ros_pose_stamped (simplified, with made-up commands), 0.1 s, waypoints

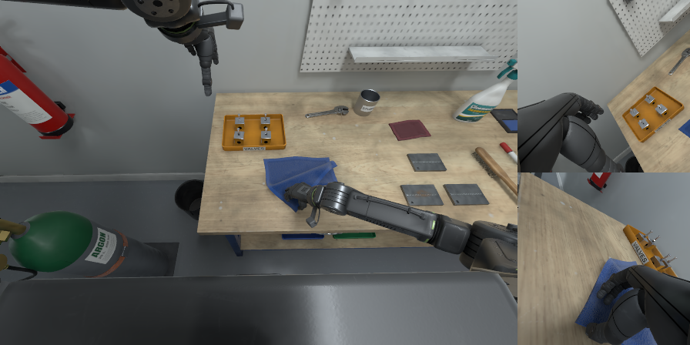R 392 -130 14, 0 0 -100, 74 67 0, 33, tips 12 16 105, 20 62 105, 6 62 105, -8 34 56, -18 33 50. L 491 86 432, 0 0 -100, -100 0 0, 81, tips 13 10 103, 18 -89 104, 3 -90 105, -11 -90 102, -24 -88 86. Camera 121 -2 673, 51 -1 -86, -2 -100 0
right_pose: {position: {x: 0.3918, y: -0.1298, z: 0.0139}, orientation: {x: 0.404, y: 0.915, z: 0.001, w: 0.001}}
right_gripper: {position: 0.0331}
right_thumb: {thumb_x: 0.0124, thumb_y: 0.0163, thumb_z: 0.1045}
right_index: {index_x: 0.0202, index_y: 0.0622, index_z: 0.1048}
right_middle: {middle_x: 0.0056, middle_y: 0.0617, middle_z: 0.1046}
right_ring: {ring_x: -0.0083, ring_y: 0.0340, ring_z: 0.0556}
right_little: {little_x: -0.0182, little_y: 0.0325, little_z: 0.0500}
left_pose: {position: {x: 0.4913, y: 0.0865, z: 0.4321}, orientation: {x: 0.708, y: -0.707, z: -0.001, w: 0.000}}
left_gripper: {position: 0.0806}
left_thumb: {thumb_x: 0.0126, thumb_y: 0.0103, thumb_z: 0.1033}
left_index: {index_x: 0.0177, index_y: -0.0890, index_z: 0.1043}
left_middle: {middle_x: 0.0033, middle_y: -0.0895, middle_z: 0.1052}
left_ring: {ring_x: -0.0105, ring_y: -0.0901, ring_z: 0.1021}
left_little: {little_x: -0.0236, little_y: -0.0879, little_z: 0.0857}

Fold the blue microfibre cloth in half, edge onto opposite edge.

right_pose: {position: {x: 0.3918, y: -0.1301, z: 0.0136}, orientation: {x: 0.404, y: 0.915, z: 0.000, w: 0.000}}
right_thumb: {thumb_x: 0.0124, thumb_y: 0.0179, thumb_z: 0.1045}
right_index: {index_x: 0.0202, index_y: 0.0617, index_z: 0.1058}
right_middle: {middle_x: 0.0056, middle_y: 0.0619, middle_z: 0.1048}
right_ring: {ring_x: -0.0084, ring_y: 0.0341, ring_z: 0.0558}
right_little: {little_x: -0.0180, little_y: 0.0325, little_z: 0.0500}
left_pose: {position: {x: 0.4919, y: 0.0859, z: 0.4320}, orientation: {x: 0.708, y: -0.706, z: -0.001, w: 0.000}}
